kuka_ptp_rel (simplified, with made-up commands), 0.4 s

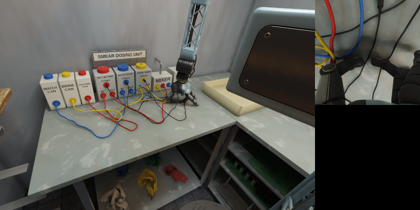R joints 27 75 2 102 37 -9 63, 609 -281 804, 14 -14 -98, -61 -79 3, 17, tips 0 -21 157, 30 124 157, 0 19 160, -30 125 157. Torso joints 801. Camera 119 391 1332, 59 -58 -56, -67 -74 7

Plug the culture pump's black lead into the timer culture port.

PTP_REL {A1 -0.02, A2 0.05, A3 -0.07, A4 -0.14, A5 0.02, A6 0.11, A7 -0.02}
GRIP(5.4)
SET_thumb({thumb_x 0.0, thumb_y 5.2, thumb_z 0.1})
SET_middle({middle_x 0.0, middle_y -7.0, middle_z 0.8})
